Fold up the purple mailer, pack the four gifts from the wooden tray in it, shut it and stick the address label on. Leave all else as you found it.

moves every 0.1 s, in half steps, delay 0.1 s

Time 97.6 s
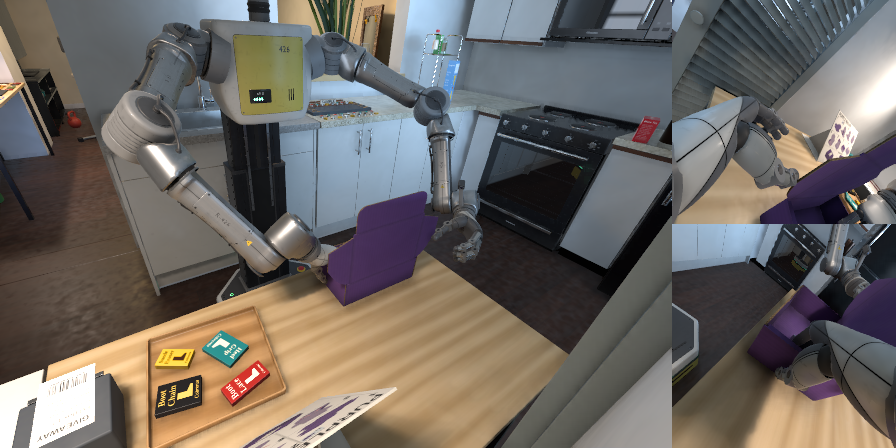C532 R497643405500600502581499558003t519552632i525572634m506571634r489570631e411542394 L576615415416518449448500586057t513485634i524412635m507412635r489411631e581551521

Rt502523488 L460500548e517488545
Rt502523488 L453502543e514490538
Rt502523488 L443502526
Rt502523488 L438500506t499504501
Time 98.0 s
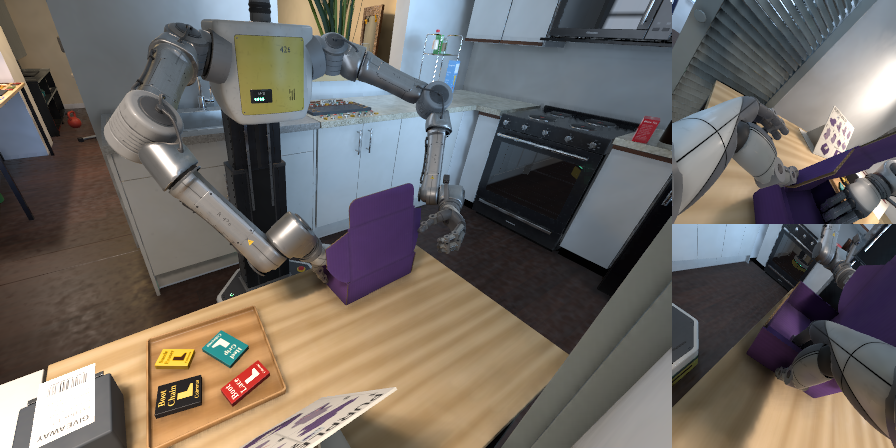C532 R498643405500600502581499558004t519552632i525572634m506572635r489571632e411543394 L568616424416518448448500585054t513482633i524412635m507412635r489411631e585548531

Rt502523488 L440500485t499506501
Rt502523488 L444500467
Rt502523488 L457500466t499506500
Rt502523488
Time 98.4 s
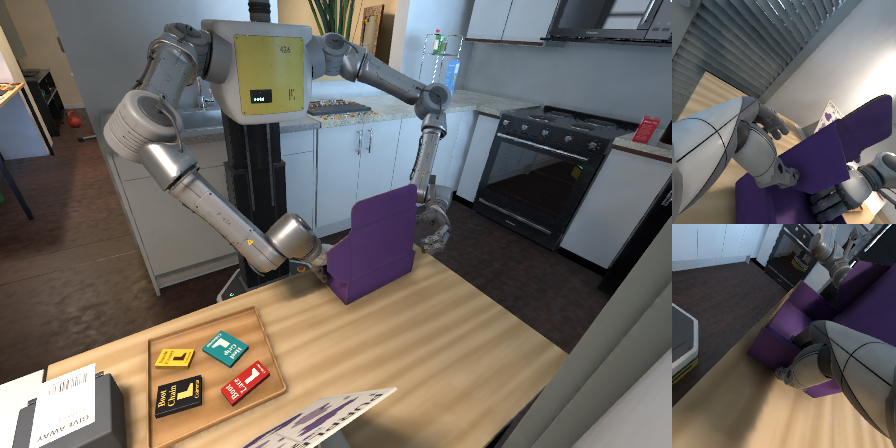C532 R498643405500600502581499558004t519552632i525572634m506572634r489571632e411543394 L557615421416517449448500585059t512487634i524412635m507412635r489411631e585549533

Rt502523488
Rt502523488 Lt500501500
Rt502523488 Lt500501500
Rt502523488 L494500492t501496500i500504500m500504500r500504500
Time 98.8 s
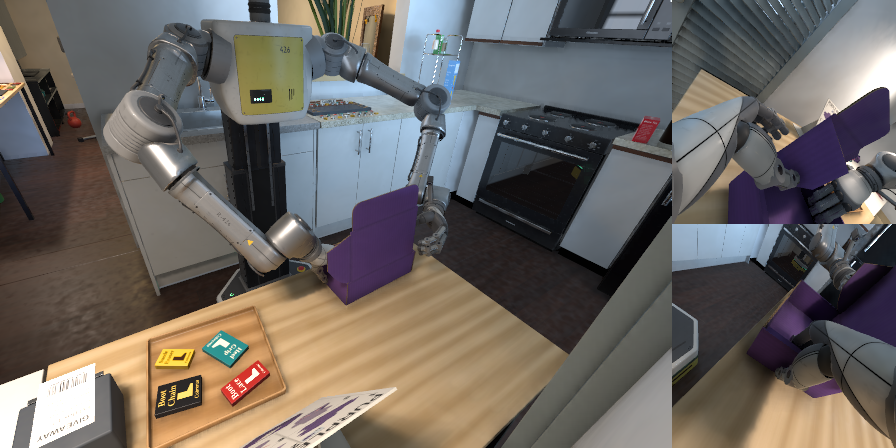C532 R498643405500600502581499558004t519552632i525572634m506572635r489571632e411543394 L556616420416518449448500585060t512489634i524412635m507412635r489411631e584550531

Rt502523488 L488502482t501495500i500505500m500505500r500505500
Rt502523488 L487502475t501495500i500505500m500505500r500505500
Rt502523488 L489500474t500501500i500505500m500505500r500505500
Rt502523488 L490500476i500505500m500505500r500505500
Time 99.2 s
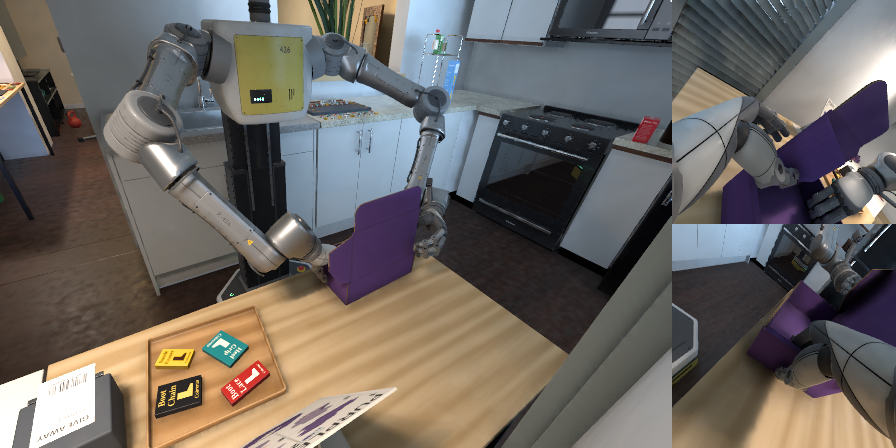C532 R498643405500600502581499558004t519552632i525572634m506572635r489571632e411543394 L554616417416518449448500586052t513485634i524418636m507417635r489416631e583551529

Rt502523488 L492500477i500505500m500505500r499505500
Rt502523488 L495500478i500505500m500505500r499505500e491502475
Rt502523488 L496498480i500505500m500505500r500505500
Rt502523488 L495500482i500505500m500505500r500505500
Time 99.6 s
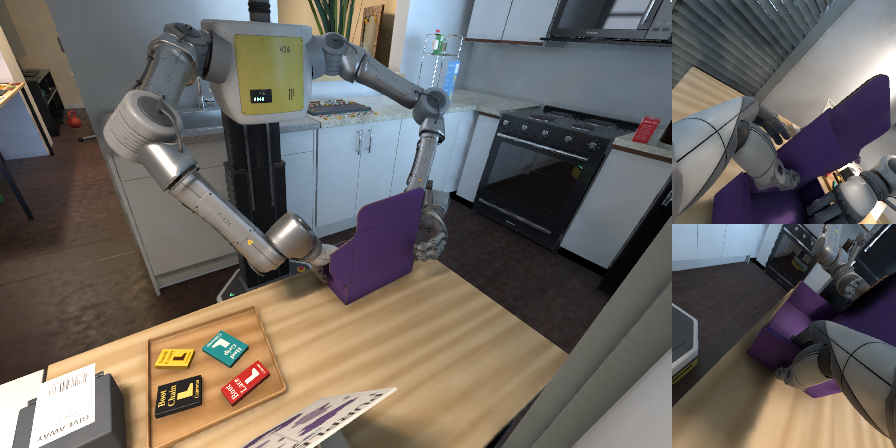C532 R498643405500600502581499558004t519552632i525572634m506572635r489571632e411543394 L553616413416518449448500586049t512489634i524424636m507424635r488423631e582552526

Rt502523488 L497500486i500505500m500505500r500505500
Rt502523488 L497500490i500505500m500505500r500505500
Rt502523488 L494498494i500505500m500505500r500505500
Rt502523488 Li500505500m500505500r500505500
